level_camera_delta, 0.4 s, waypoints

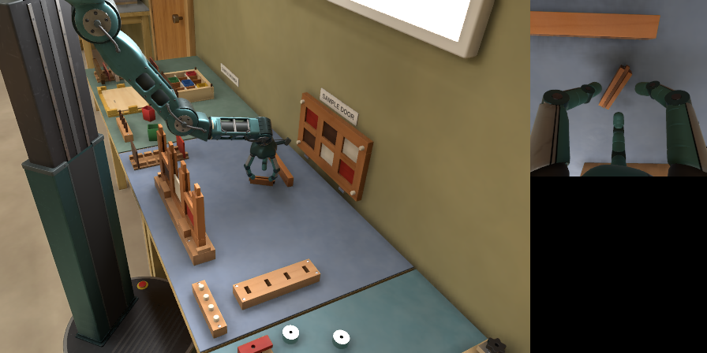R 29 887 1298, 1 100 5, -14 5 -99, 58, tips 0 -38 152, 32 18 153, -32 18 153. Base. Camera 939, 2 57 82, 100 -4 0

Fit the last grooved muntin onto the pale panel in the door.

R497532498500500500501t500500500i501501499m500500500 B500500500
